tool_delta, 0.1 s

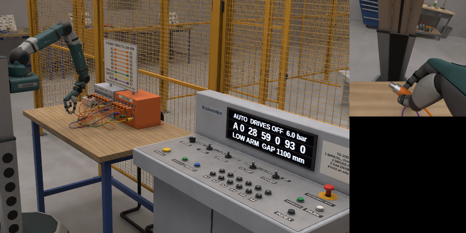R -654 851 2988, 19 89 -41, -98 13 -16, 4, tips 14 33 124, 16 60 125, 7 45 63. Base. Camera 1824, 0 28 96, 100 -2 0

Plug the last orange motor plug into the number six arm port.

R548478474498511529496t504525490i504475489
